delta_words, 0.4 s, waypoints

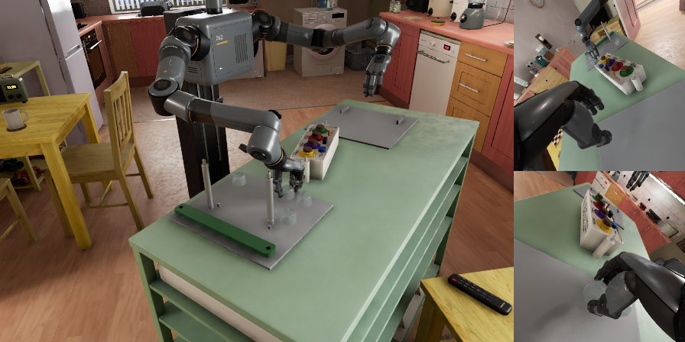R 60 613 959, 0 100 0, 76 0 65, 37, tips 17 19 124, 26 73 125, 6 73 124, -13 40 61. L 418 462 1402, 0 100 0, 49 0 87, 43, tips 16 -17 124, 26 -76 125, 6 -76 124, -13 -40 66. Base. Camera 1512, -3 49 87, 100 5 0

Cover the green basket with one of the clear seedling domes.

R right 1 up 36 away 2 close 15t501507499i500496500m500497499r500501498 L right 0 tipaway 0 open 1t500500500i500500500r500500499 B500500500
